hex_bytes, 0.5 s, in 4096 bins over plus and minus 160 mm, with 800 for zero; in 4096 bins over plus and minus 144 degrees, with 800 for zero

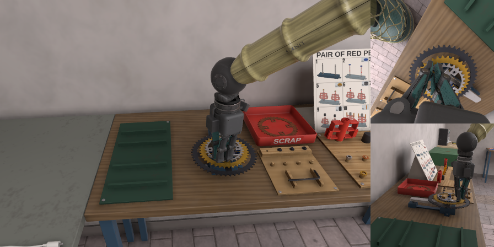R 97 463 554, 0 100 0, -40 -1 91, 8. Camera 558, -1 55 84, 100 2 0

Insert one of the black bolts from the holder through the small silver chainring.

7F87FF8008028027F6CC4
